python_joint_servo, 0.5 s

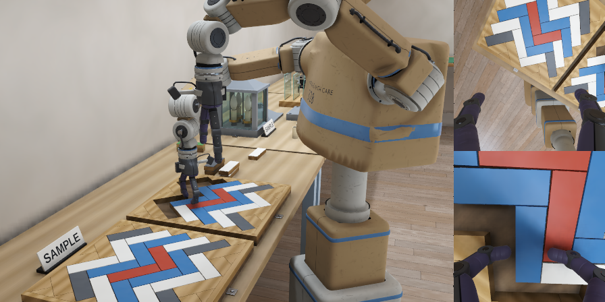R joints 81 25 -107 78 -68 -4 43, 421 -245 31, -1 0 -100, -17 99 0, 46, tips 0 -32 131, 0 31 130. L joints 130 7 -124 77 -72 44 -115, 442 167 330, 0 0 -100, 0 -100 0, 126, tips 0 75 146, 0 -74 147. Torso joints 572. Base. Camera 665 1171 638, -24 -92 -30, -97 25 -1
right.servo_j([1.421, 0.440, -1.863, 1.357, -1.191, -0.063, 0.752])
right.gripper.move(0.046)
right.move_thumb(0.000, -0.032, 0.131)
right.move_index(0.000, 0.031, 0.130)
left.servo_j([2.275, 0.123, -2.162, 1.351, -1.263, 0.773, -2.002])
left.gripper.move(0.126)
left.move_thumb(0.000, 0.075, 0.146)
left.move_index(0.000, -0.074, 0.147)
torso.move(0.572)
base.move(0.000, 0.000, 0.000)

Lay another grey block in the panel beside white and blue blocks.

right.servo_j([1.477, 0.663, -1.867, 1.590, -1.212, -0.089, 0.618])
right.move_thumb(0.000, -0.031, 0.131)
right.move_index(0.000, 0.030, 0.130)
left.servo_j([2.275, 0.123, -2.161, 1.352, -1.263, 0.772, -2.002])
